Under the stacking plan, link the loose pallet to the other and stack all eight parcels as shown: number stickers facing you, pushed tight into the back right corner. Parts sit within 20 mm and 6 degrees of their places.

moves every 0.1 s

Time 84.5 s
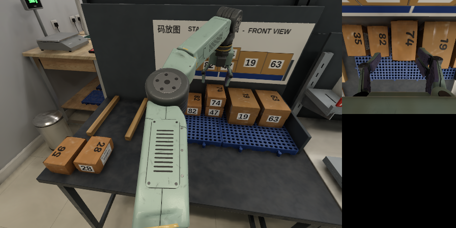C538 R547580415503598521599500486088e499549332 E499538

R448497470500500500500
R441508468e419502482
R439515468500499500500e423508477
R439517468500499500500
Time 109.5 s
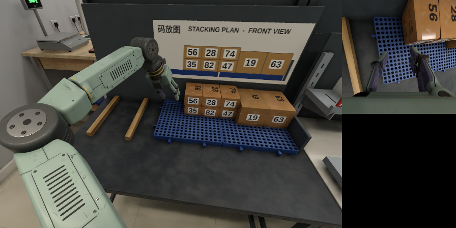C538 R499592405531589534594477474058e438556307 E499538

R493478476503500509516
R495479476503500510500e494483484
R496479476503500510520e494491488
R495480477503499510500e495494490
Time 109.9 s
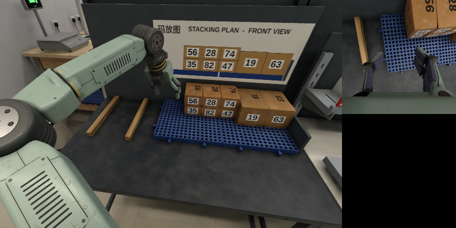C538 R497583395519591538596491473081e435549301 E499538

R495480477503499511513e496496492
R496482479503500510500e497495493
R497485483502500508500e498496495
R498491490501500505500e499498497
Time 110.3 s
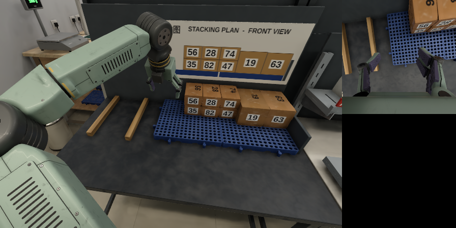C538 R495576387507591542596505474090e433547297 E499538

hold
hold
hold
hold
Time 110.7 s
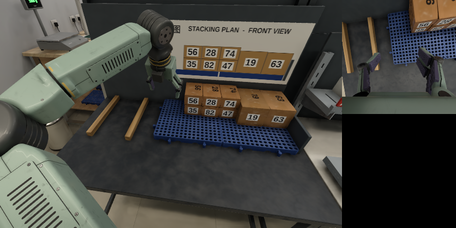C538 R495576387506591542596506473090e433547297 E499538

hold
hold
hold
hold
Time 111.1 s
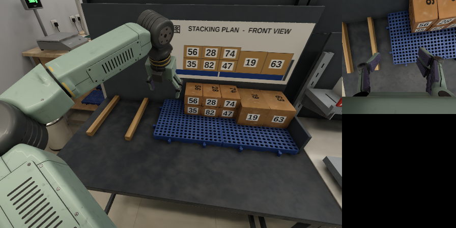C538 R495576387506591542596506473090e434547297 E499538

hold
